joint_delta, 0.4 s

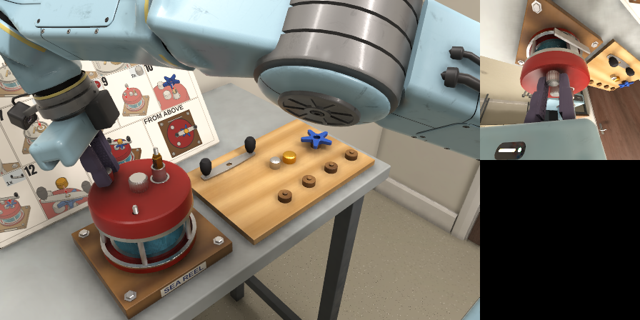R joints -53 64 -48 49 -3 117 116, 569 374 132, -20 -19 -96, 68 -73 0, 17. Torso joints 474. Camera 137 515 449, 62 -52 -59, -65 -76 -1

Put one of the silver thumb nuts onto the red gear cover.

R488479508544536416467510
